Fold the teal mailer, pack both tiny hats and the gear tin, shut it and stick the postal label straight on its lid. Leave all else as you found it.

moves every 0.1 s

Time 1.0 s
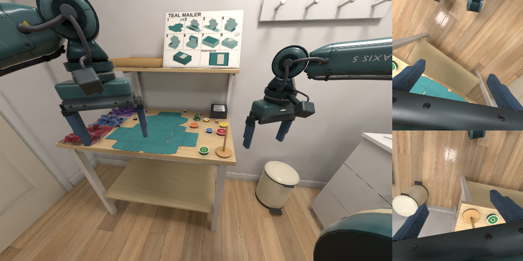C532 R548562329500600499404500471110e606502282 L452547313500600499404500472110e395517271 E483531

hold
R500498500 L500498500
R500493500e500493500 L500493500e500493500
R500485500e500484500 L500485500e500484500
R500478500e500478500 L500478500e500478500
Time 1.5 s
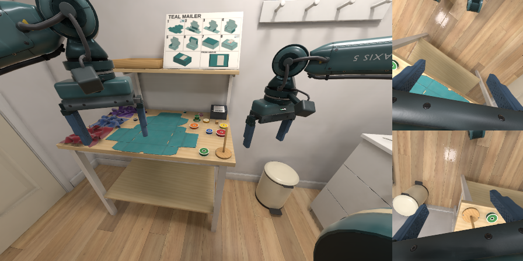C532 R548562329500600499404499471110e606502281 L452547313500600499404500472110e395517271 E483531

R500474500e500477499 L500473500e501476500
R500473500e499477499 L500473500e501476500
R500476500e500478500 L500477500e501478500
R500478500e500478500 L500478500e500478500
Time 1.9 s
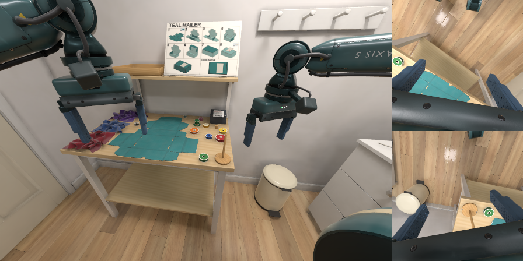C532 R548560329500600499404500471110e606502281 L452545313500600499404500472110e396516271 E483531

R500479500e500478500 L500479500e500478500
R500479500e500478500 L500478500e500478500
R500479500e500478500 L500479500e500479500
R500480500e500479500 L500480500e500479500
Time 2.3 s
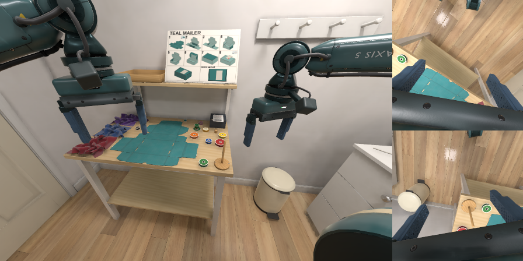C532 R548560329500600499404500471110e606502281 L452545313500600499404500472110e396516271 E483531

R500480500e500479500 L500480500e500480500
R500481500e500480501 L500481500e499480500
R500486500e501482502 L500486500e498483500
R500493500e501489501
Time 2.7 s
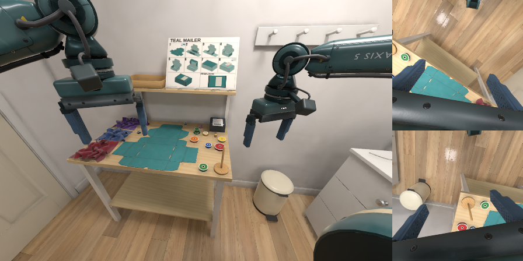C532 R548561329500600499404500471110e606502282 L452547313500600499404500472110e395517271 E483531

R500499500 L500499500
hold
hold
hold
E501501
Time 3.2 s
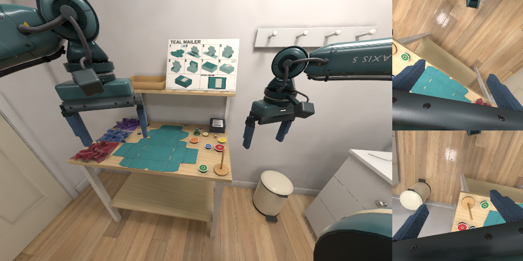C532 R548562329500600499404500471110e606502282 L452547313500600499404500472110e395517271 E483531

E516514
E540535
E562554
E566558
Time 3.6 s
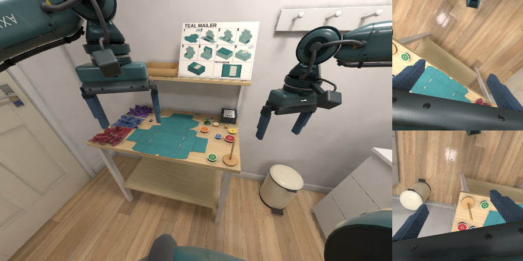C538 R560560323500600499401500483110e612500269 L463545318500600499401500484110e401515284 E490537

E548542
hold
hold
hold
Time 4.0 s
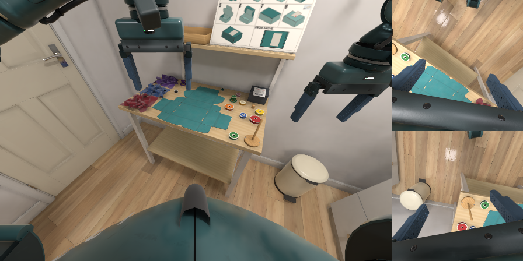C546 R575557313500600499400500499110e617497251 L478542324500600499400500500110e412512300 E500546

hold
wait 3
B502502498
B506506495
B511511491
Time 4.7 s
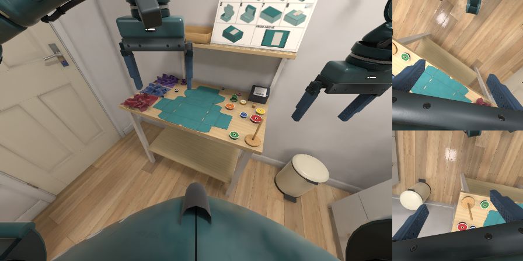C546 R575557313499600500400499500110e617497251 L479542324500600500400500500110e412512301 E500546

B516515487
B520519483
B523523479
B527527476
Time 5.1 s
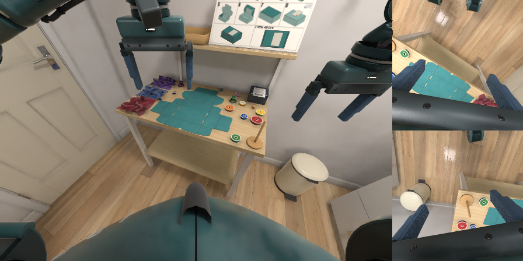C547 R575557313499600499400499500110e617497250 L479542324500600499400500500110e412512301 E500546

B531530473
B534532471
B536534469
B538536467
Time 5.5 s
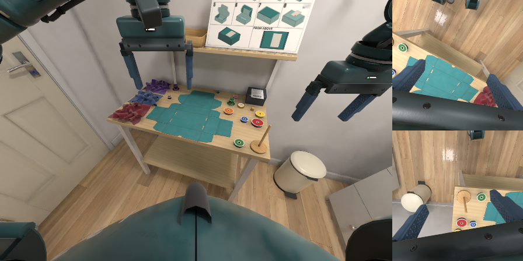C547 R575557313500600499400500500110e617497250 L479542324500600499400500500110e412512301 E500546

B539538466
B540538465
B541539465
B540538466
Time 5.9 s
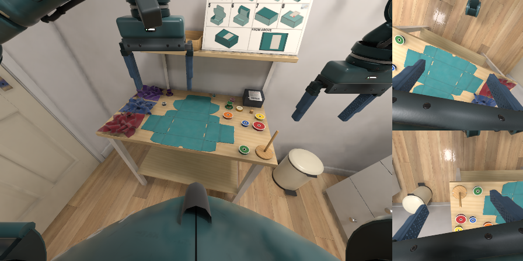C547 R575557313500600499400500500110e618497250 L479542324500600499400500500110e412512301 E500546

B539537466
B538536467
B537535469
B534533471
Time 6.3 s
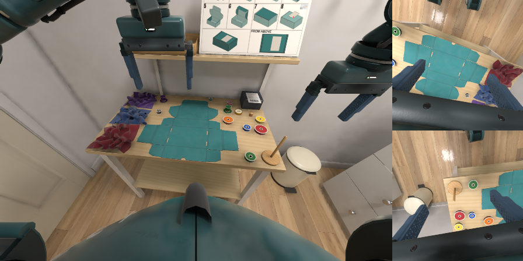C547 R575557313500600499400500500110e617497250 L479542324500600499400500500110e412512301 E500546

B531530473
B528527475
B524523479
B520520482
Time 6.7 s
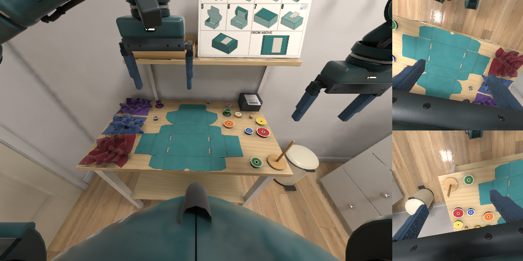C547 R575557313500600499400500500110e618497250 L479542324500600499400500500110e412512300 E500546

B516516486
B512512490
B507507494
hold
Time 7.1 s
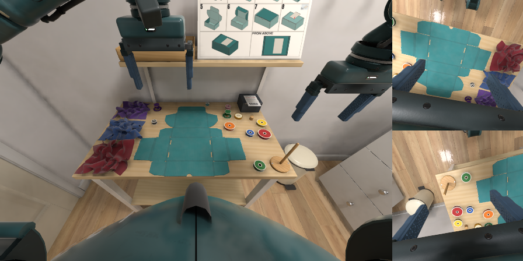C547 R575557313500600499400500500110e618497250 L479542324500600499400500500110e412512300 E500546

hold
hold
hold
hold
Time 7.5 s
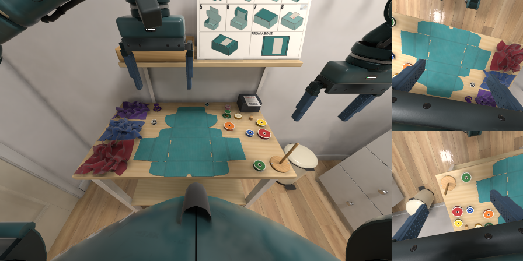C547 R575557313500600499400500500110e617497250 L479542324500600499400500500110e412512301 E500546

hold
L503501499499499499500
L506502497498498496500
L511503495497497494500
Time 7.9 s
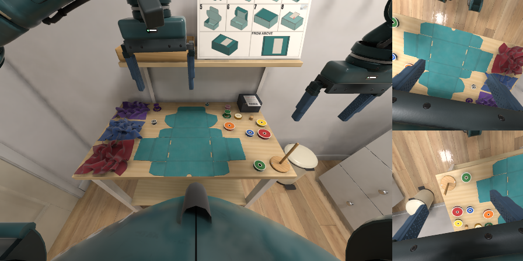C547 R575557313500600499400500500110e617497250 L480542323503600498400503498110e412512301 E500546

L515504493495496491500
L520505491493495489500e497506501
L523504489492493487500e497506501
L526502486490491485500e497509502
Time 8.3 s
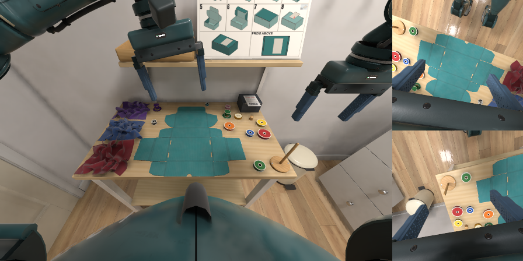C547 R575557313500600499400500500110e617497250 L489544319520597489402518489110e411515302 E500546

L529500483487489483500e495512502
L532497482483488482500e496514503
L534492481480486481500e496514503
L536486481477484480500e495515502
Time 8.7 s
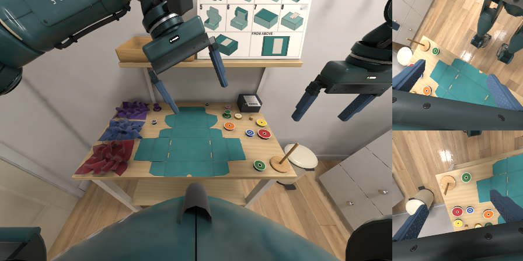C547 R575557313500600499400500500110e617497250 L502542311547584472414536464110e410520303 E500546

L536480481473482479500e495517502
L534474483469481479500e494520502
L531468487464480480500e493520501
L528462493460479480500e494522501
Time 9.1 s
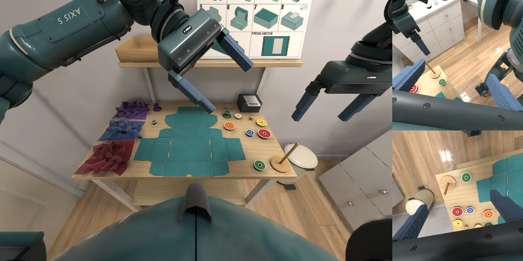C547 R575557313500600499400500500110e617497250 L516530305577549459440531426110e408527304 E500546

L524458501456479481500e493523500
L518455510452480482500e492523499
L511456520448481483500
L505459530444481484500
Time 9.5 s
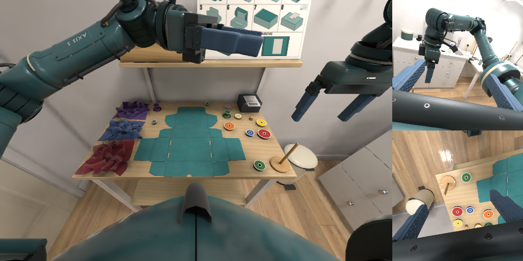C547 R575557313500600499400500500110e617497250 L523513310594500467467480408110e405536303 E500546

L498466541441483485500
L492475549439484485500
L487487557436485485500
L482502560435486485500
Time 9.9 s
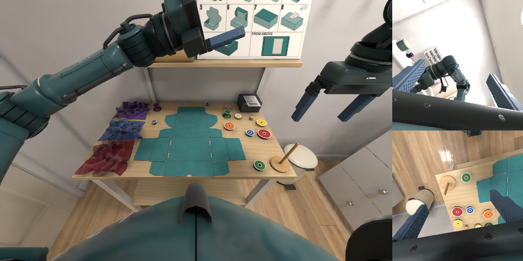C547 R575557313500600499400500500110e617497250 L520504331594467506474417450110e402546302 E500546

L478517562435487485500
L475532560435487485500
L474546555435487485500
L473560546436487485500
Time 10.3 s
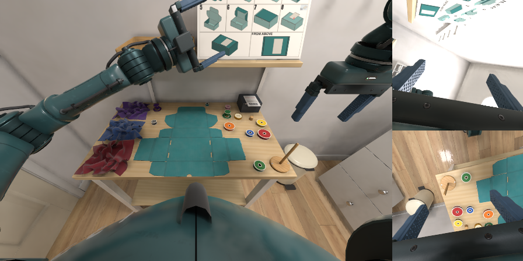C547 R575557313500600499400500500110e617497250 L510519354582477552458414529110e400556299 E500546

L472571535437486486500e494522490
L473579523439485488500
L472580512443484491500
L470577504449482495500
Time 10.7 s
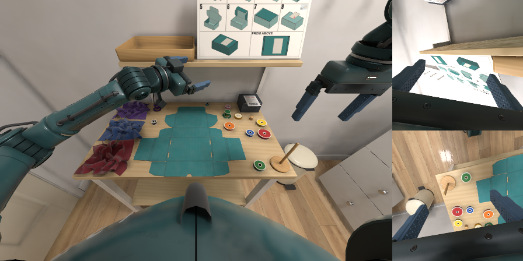C547 R575557313500600499400500500110e617497250 L498551363568520571436469570110e397564294 E500546

L468572497454481498500
L468568488457481500500
L468563480460481502500
L468557473463481504500
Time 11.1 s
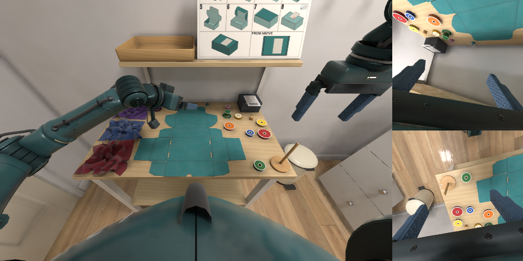C547 R575557313500600499400500500110e617497250 L485578357548562562418508556110e395567291 E500546

L468551469465482505500
L469545466468483506500e498505495
L471537464471485507500e499507495
L473530464474486508500e499506496
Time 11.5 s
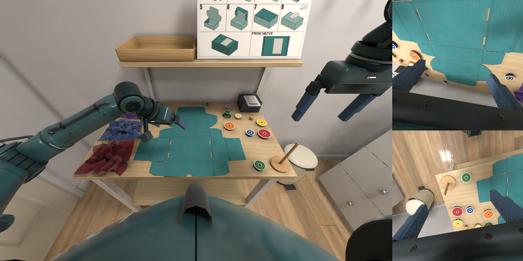C547 R575557313500600499400500500110e617497250 L472596342530588537406520528110e393570288 E500546

L474525465476487508500e498504496
L476520468479489508500e499503497
L479515471482491508500e498502497
L482511474485492508500e499502498
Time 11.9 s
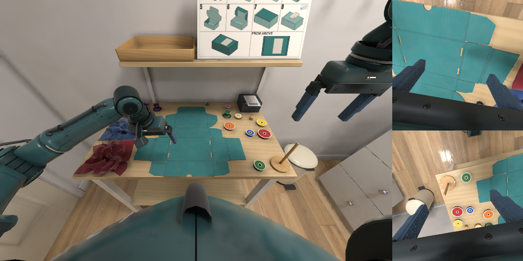C547 R575557313500600499400500500110e617497250 L462604329515598514401514508110e392571286 E500546

L484508477488493507500e499502498
L487505482490495506500e499502498
L489503486492496504500
L493502491495498503500
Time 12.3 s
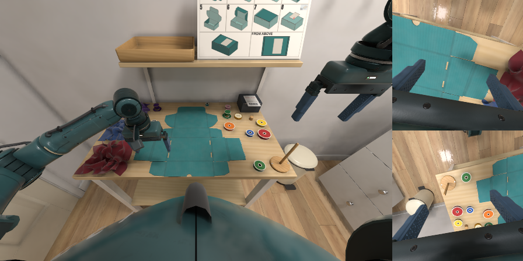C547 R575557313500600499400500500110e617497250 L457606322507600502400507499110e391572285 E500546

L496502495497499502500
L499501498
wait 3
R499500500500501501500
R498501500500504502500
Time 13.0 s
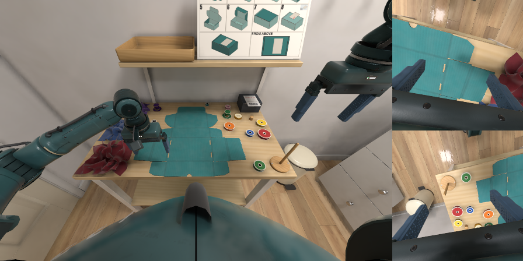C547 R575557313499600499400499500110e618497250 L456606321505600500400505499110e391572285 E500546

R497502500501507504500
R496504501501510506500
R495504501501513509500e504505494
R493504501500516511500e504505493
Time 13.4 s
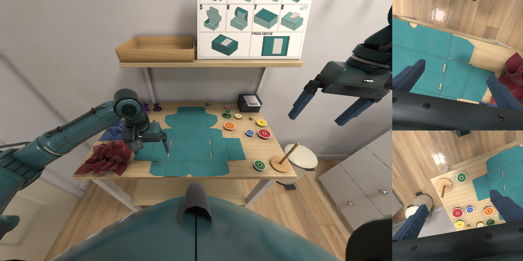C547 R573558313491600501401491514110e619499249 L456606321505600500400505499110e391572285 E500546

R491504501500518512500e505506492
R489504502499521514500e507509493
R488504504498524516500e508511492
R487503505497526518500e508512491
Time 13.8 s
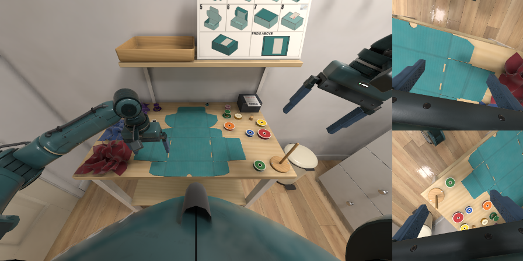C547 R569559314472596505413473542110e622502245 L457606321505600500400505499110e391572285 E500546

R486501506496529520500e509514490
R485499508494531523500e509515490
R485498509491533525500e510517490
R485496511489534527500e509519491
